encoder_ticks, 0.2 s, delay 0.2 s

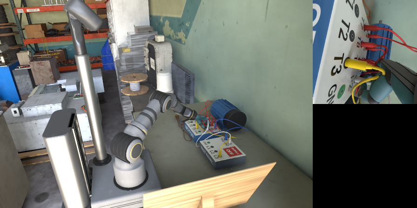R joints -39 59 13 70 89 -54 -121, 569 313 72, 41 -61 -68, 86 51 7, 1, tips 12 29 90, 15 47 92, 6 38 52. Torso joints 586. Base. Camera 35 -741 764, 19 89 -41, 97 -23 -6
1609,2721,2195,2844,3063,1428,669,1,12,29,90,15,47,92,6,38,52,586,0,0,2048

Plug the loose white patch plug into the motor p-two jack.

1606,2727,2195,2841,3066,1425,662,0,18,51,75,21,26,75,6,38,53,585,0,0,2048
